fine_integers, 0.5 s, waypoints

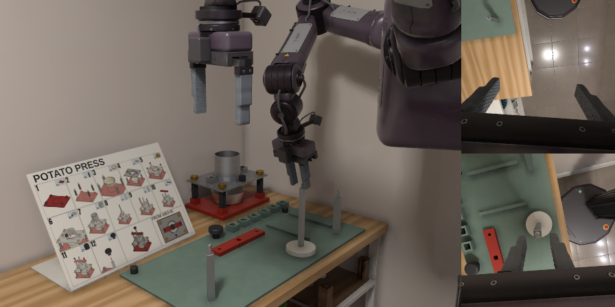R 321 -211 212, -15 -22 -97, -83 56 0, 34. L 377 280 482, 0 0 -100, -78 62 0, 110. Base. Camera 144 993 615, 28 -92 -26, -96 -29 -1
32074,-21105,21164,13671,-25597,1790,3386,37709,27956,48219,-13647,28291,-27,11000,0,0,0

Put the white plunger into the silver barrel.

31404,-22350,16164,13680,-25607,1792,3386,37687,27898,48256,-13661,28315,62,11000,-1,16,4
